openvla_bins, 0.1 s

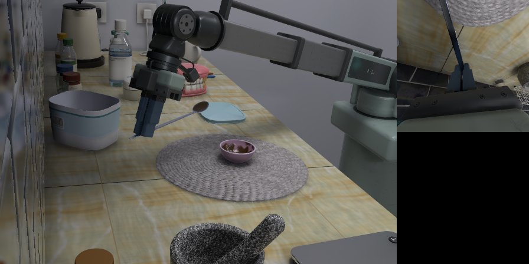R -107 -5 976, -28 96 7, 82 27 -51, 8. Camera 1397, 6 -93 -37

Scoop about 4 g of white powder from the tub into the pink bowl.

125 118 125 121 115 127 0
